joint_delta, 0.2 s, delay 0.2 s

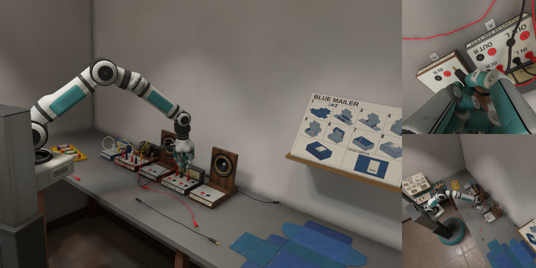R joints 44 42 83 3 46 -34, 540 -451 176, 13 -8 -99, 97 -19 14, 21, tips 0 24 109, 7 -5 144, -16 -18 82, -6 5 144, -16 -6 147. Torso joints 704. Base. Camera -771 -934 787, 91 29 -30, 33 -94 9

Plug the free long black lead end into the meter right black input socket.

R525574389722511409499t500505491i489507492m503502511r509491492l500501500
